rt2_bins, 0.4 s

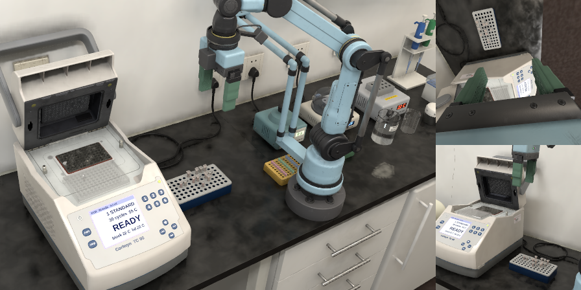R 297 -91 378, 1 0 -100, -3 100 0, 80. Camera 894 723 1007, -48 -64 -60, -83 55 8

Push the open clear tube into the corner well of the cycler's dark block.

0 186 111 99 127 105 168 198
